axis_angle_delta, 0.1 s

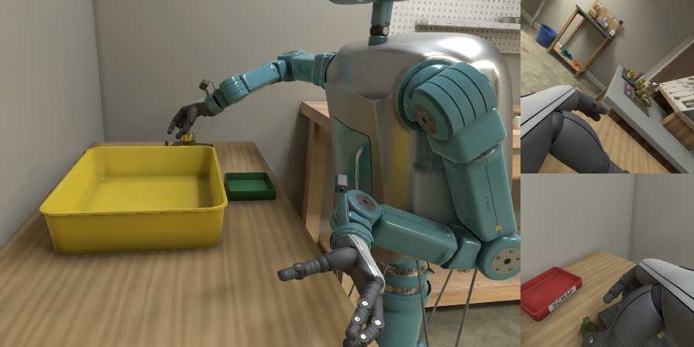R 548 -412 102, 61 27 -75, 40 -92 0, 30, tips 16 15 124, 15 78 126, 7 44 74. L 362 399 78, 88 46 -13, 47 -87 17, 96, tips 15 12 123, 21 -106 124, 4 -106 125. Base. Camera 522 797 390, -19 -93 -33, -98 18 4

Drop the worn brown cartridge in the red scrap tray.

right position: 0.1 0.0 -0.1; rotation: 0.00 0.97 0.23 0.1; thumb: 0.0 -0.1 0.0; index: 0.0 0.0 0.0; middle: 0.0 0.0 -0.1
left position: 0.0 0.0 0.0
base: 0.0 0.0 0.0
